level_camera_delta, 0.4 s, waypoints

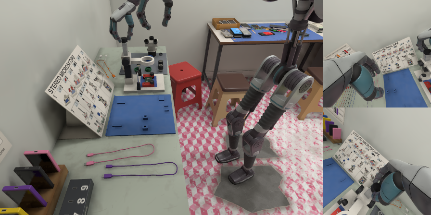R -199 382 1007, 1 100 -1, -95 0 -33, 27, tips 21 34 153, 34 81 155, 9 81 154. L -22 232 755, 0 100 0, 94 0 33, 47, tips 21 -24 153, 34 -92 155, 9 -92 154. Base. Camera 1478, 0 65 76, 100 1 0

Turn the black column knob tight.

R499500498501588500485t502512497i499495499m500496498 L500500500t500500500i500499500 B500500500
